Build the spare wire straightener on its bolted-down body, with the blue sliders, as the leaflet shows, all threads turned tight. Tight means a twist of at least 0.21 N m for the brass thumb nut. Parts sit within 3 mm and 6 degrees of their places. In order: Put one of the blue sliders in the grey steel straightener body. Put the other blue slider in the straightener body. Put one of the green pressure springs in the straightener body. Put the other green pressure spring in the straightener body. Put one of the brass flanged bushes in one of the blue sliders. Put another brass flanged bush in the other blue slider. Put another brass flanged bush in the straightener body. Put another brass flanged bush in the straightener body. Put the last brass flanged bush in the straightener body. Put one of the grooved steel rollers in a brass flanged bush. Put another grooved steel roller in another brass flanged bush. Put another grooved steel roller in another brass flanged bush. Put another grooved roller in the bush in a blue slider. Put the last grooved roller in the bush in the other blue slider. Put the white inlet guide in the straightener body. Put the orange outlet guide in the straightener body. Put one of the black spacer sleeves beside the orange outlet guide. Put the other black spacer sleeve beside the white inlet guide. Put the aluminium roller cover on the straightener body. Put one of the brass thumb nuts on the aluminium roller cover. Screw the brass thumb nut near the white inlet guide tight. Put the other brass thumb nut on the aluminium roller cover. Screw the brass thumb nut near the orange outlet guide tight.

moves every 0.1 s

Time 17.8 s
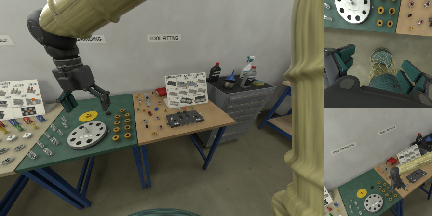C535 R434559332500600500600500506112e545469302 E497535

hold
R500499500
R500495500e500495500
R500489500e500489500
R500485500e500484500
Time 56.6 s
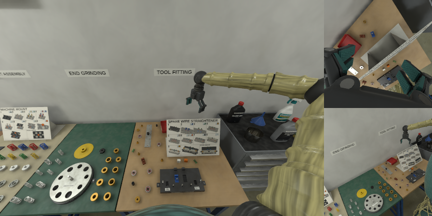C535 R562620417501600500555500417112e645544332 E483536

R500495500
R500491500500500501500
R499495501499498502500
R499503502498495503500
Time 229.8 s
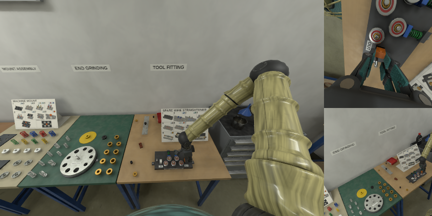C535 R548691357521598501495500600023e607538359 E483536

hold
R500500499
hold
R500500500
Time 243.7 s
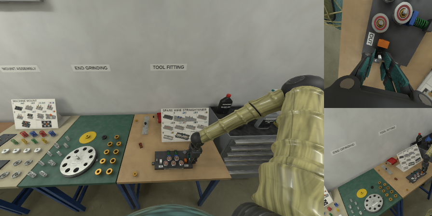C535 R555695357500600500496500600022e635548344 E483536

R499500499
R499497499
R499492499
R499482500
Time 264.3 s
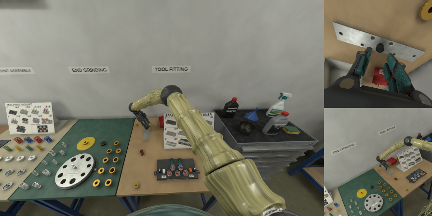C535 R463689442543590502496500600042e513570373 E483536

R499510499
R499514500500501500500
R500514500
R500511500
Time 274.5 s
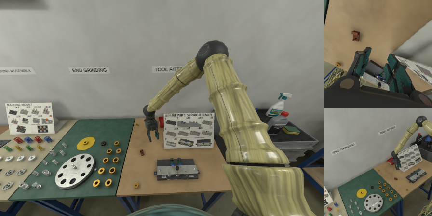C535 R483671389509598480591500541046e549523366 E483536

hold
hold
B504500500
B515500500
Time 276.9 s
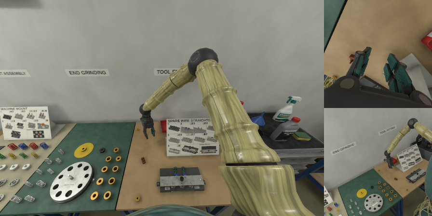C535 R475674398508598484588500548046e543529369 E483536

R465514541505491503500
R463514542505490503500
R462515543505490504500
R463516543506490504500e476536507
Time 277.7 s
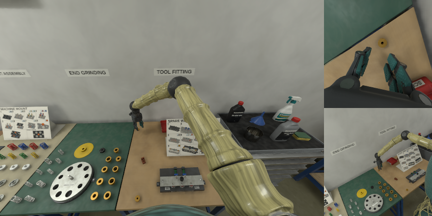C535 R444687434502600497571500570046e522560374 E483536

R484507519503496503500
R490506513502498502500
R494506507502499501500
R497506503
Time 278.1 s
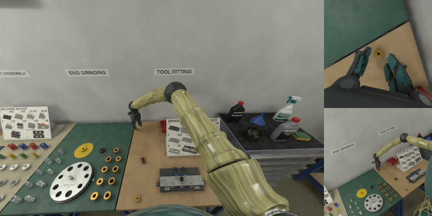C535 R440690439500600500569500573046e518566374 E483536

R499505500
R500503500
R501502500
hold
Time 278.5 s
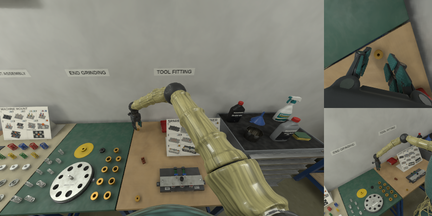C535 R440691439500600500569500573046e517568374 E483536

R500501500
hold
hold
hold
R500503500
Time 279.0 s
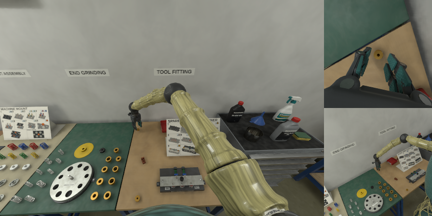C535 R440692439500600500569500573046e517568374 E483536

R500507500500499500500
R499511501
R499513502
R500514500
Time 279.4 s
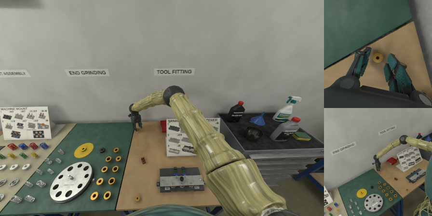C535 R440697440500600500568500573046e516572374 E483536

R500512499
R500507500
R500504500
hold
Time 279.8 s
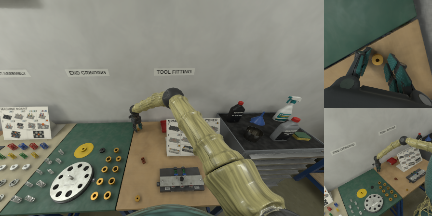C535 R440700440500600500568500573046e515575374 E483536

R499501499
R499500499500500500471
R500500500
hold
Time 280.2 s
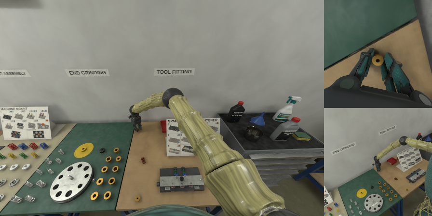C535 R440700440500600500568500573027e515575374 E483536

hold
hold
hold
R500495499
R500489499
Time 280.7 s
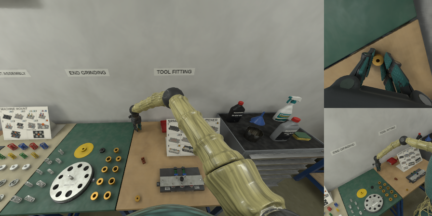C535 R440699440500600500568500573026e515574374 E483536

R503482496500502500500e509484501
R507478491500506500500
R514477483500511500500
R521478477499516500500
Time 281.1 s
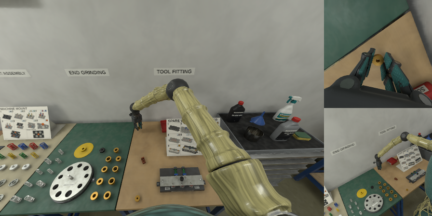C535 R444690434500600501577500564027e520562374 E483536

R525478471499519500500
R526477469499520500500e519453493
R523479472499518499500e516461493
R519483477499514499500
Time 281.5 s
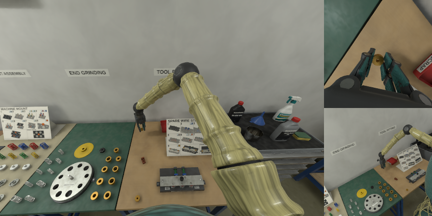C535 R455681422500600501591500541027e527543372 E483536

R514488484499511499500
R510491489499508500500
R507494492499505500500
R505497495500503499500
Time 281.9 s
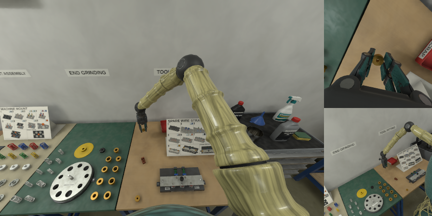C535 R459677417500600500595500531026e530535369 E483536

R502499497
R499499499500501500500
hold
hold
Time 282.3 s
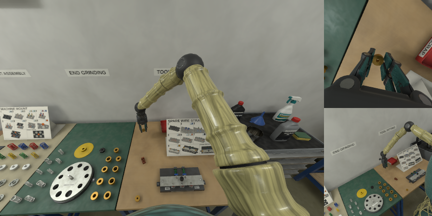C535 R459677417500600500596500529026e530534369 E483536

hold
B494500500
B483500500
B472500500
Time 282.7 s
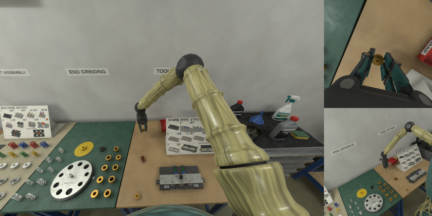C536 R460678416500600499596500529026e530534369 E483536

B462500500
B453500500
B445500500
B439500500
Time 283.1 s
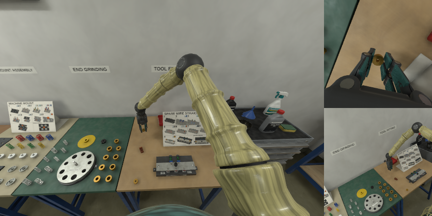C535 R459677417500600500596500529026e529534372 E483536

B436500500
B436500500
B437500500
B441500499
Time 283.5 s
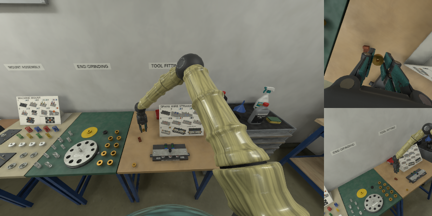C535 R459677417500600500596500529026e529534373 E483536

B446500499
B455500500
B464500500
B475500500
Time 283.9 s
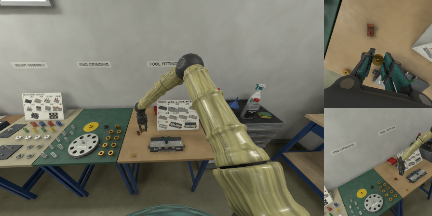C535 R459677417500600501596500529026e529534371 E483536

B487500500
hold
hold
hold
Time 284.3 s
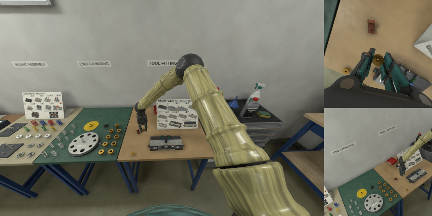C535 R459678417500600500596500529026e530534368 E483536

hold
R501499498
R503500496500502500500
R506501493500505500500
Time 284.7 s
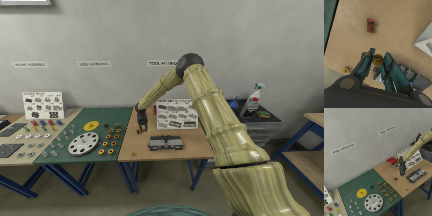C535 R460677416500600500596500528026e530534369 E483536

R512501485500510500500
R518501476500514500500
R523502469500518500500
R526503466500520499500e496476488
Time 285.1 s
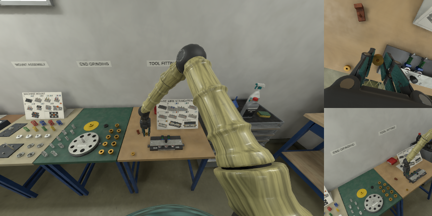C535 R469679405500600501600500504026e529525365 E483536

R525503469500519499500e495479488
R521503474499516499500e493483489
R516503480499512500500
R510503486500508500500
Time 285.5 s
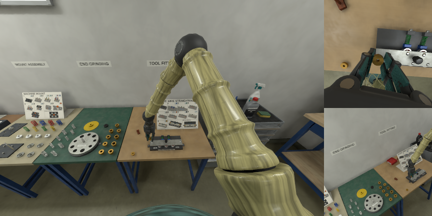C535 R478680395500600501598500482026e526517360 E483536

R506505491500505499500
R503505496
R501504499499501500500
R500503500
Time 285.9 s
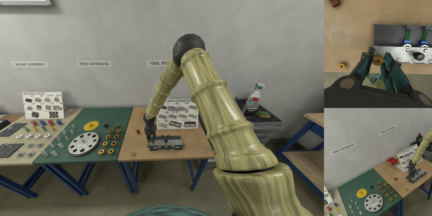C535 R479682393500600500598500478026e525517360 E483536

R500503500500500500500
hold
hold
hold
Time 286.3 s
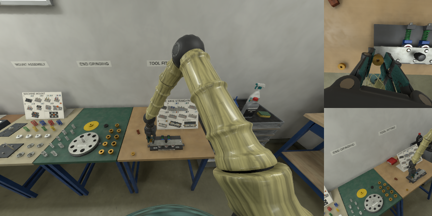C535 R479683393500600500598500478026e524518360 E483536

hold
hold
R501500501
R501501501
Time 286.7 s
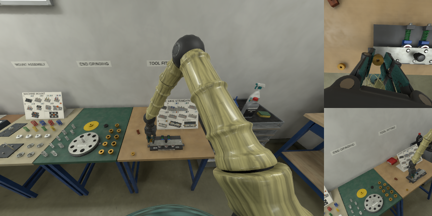C535 R479683393500600500598500478026e524518360 E483536

R501502501
R501504500
R500505500
R499505500
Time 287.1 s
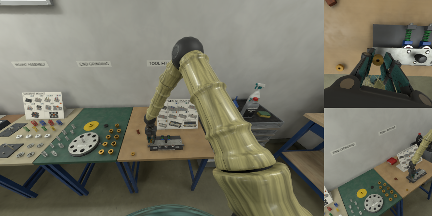C535 R479685393500600500598500478026e524520361 E483536

R499504500
R500504500
R500504500
R500504500
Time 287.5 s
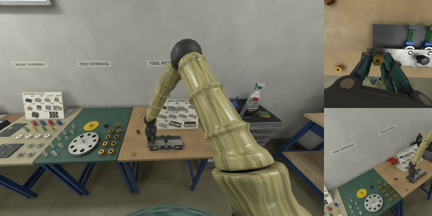C535 R479687394500600500598500478026e523521362 E483536

hold
hold
R500500500500512500504
R500500500500526500500e487497495
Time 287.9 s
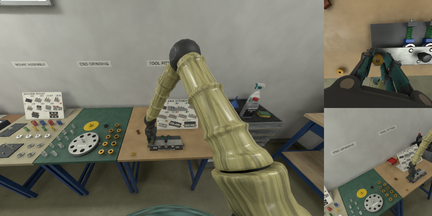C535 R479687393500600500594500466027e521521361 E483536

R499501500500538500500
R499501500500545500500
R499501500501548500500e473496489
R499501500501548499500
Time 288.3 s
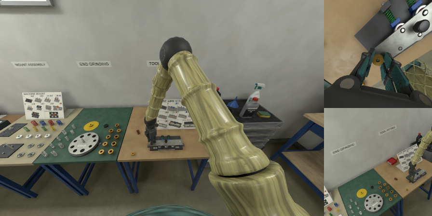C535 R479687394500600500552500414027e512520358 E483536

R499501500500541500500
R499501500500529500510
R499501500500505500500
R499501500500480500500
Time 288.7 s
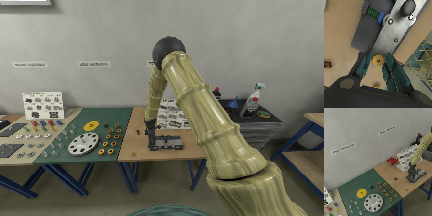C535 R479688393500600500529500404037e507519355 E483536

R500500500500462500500e518502508
R501499500500453500500
R500499500500450500500e527504512
R500499500500449500500
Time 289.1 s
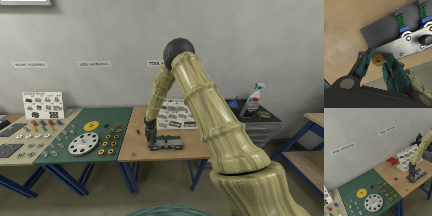C535 R479688393500600500585500447037e516520359 E483536

R500500500500450500500
R500500500500450500500e530509512
R500500500500449500500
R500500500500450500500
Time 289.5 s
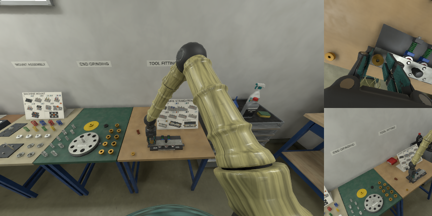C535 R479687393501600500598499522037e529524364 E483536

R500500500500450500500e533514512
R500500499500450500500
R500500500500449500500
R500500500500449500500e528516509
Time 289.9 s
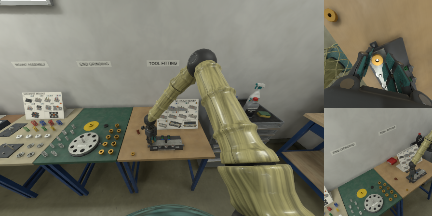C535 R479687393501600501554499584037e541530369 E483536

R500500499500450500500
R500500500500450500500
R499500500500450500500e523516506
R500500500499450500500
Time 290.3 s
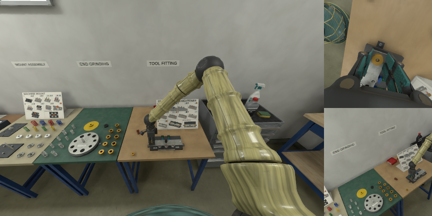C535 R479688393500600500480500598037e553537372 E483536

R500500500500449500500
R500500500500449500500e516514504
R499499499500449500500
R500500500500449500500e515513503
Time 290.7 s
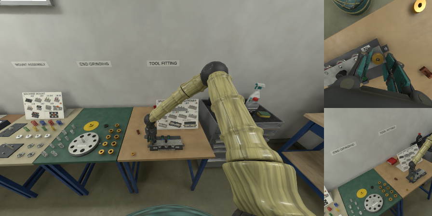C535 R479687393500600500417500555037e560543374 E483536

R500501499500449500500
R500500500500450500500e512511502
R500499500500450500500
R500500500500451500500e510509501
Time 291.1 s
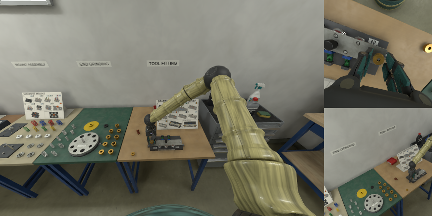C535 R479687394500600500402500482037e565547374 E483536

R500500499500458500500
R500500499500470500485
R499499500500495500500e500503501
R499500500500520500500e498499500
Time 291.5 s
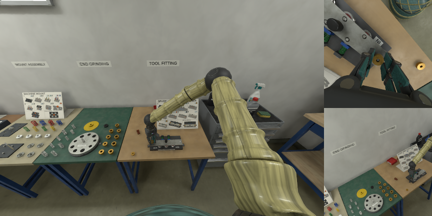C535 R479688393500600500410500456027e567549375 E483536

R500500501500538500500
R500500501500548500500e492492499
R500500501500551500494
R500500501501552500500e490490498
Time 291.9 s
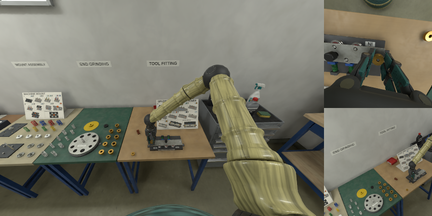C535 R479688393500600500403500524027e564546374 E483536

R500500501501553500500
R500500501500552500500
R500500501500552500500e486487497
R500500501501553500500e486488497
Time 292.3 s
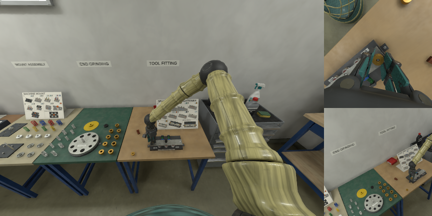C535 R479687393500600500449500586027e559541373 E483536

R500500501501552499500
R500500501500552500500
R500500501500552500500e480485495
R500500501500552499500e479487495
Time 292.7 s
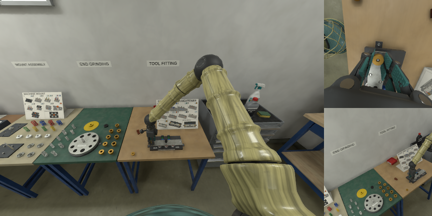C535 R479688393500600500524500597027e551535372 E483536

R500500501500552499500
R500500501500552500500e472484492
R500500501501551499500e471485491
R500500501501552499500
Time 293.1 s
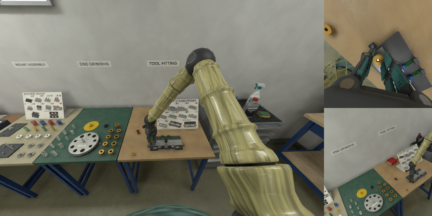C535 R479688393500600500585500552027e540529368 E483536

R500500501500552500500
R500500501500552500500
R500500501501552499500e467488488
R500500501501551499500
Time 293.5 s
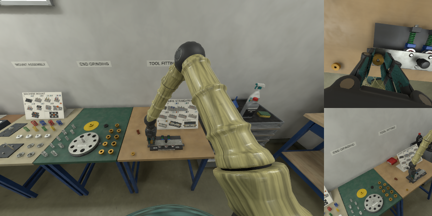C535 R479688393500600500597500477027e527523364 E483536

R500500501500551500500
R500500500500551500500
R500500500500551499500
R499500500500550499500e471496488
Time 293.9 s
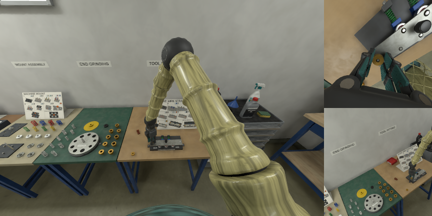C535 R479688393500600500553500415027e514520359 E483536

R499500500500543499500
R500500500500533499500
R500500500500518500500
hold
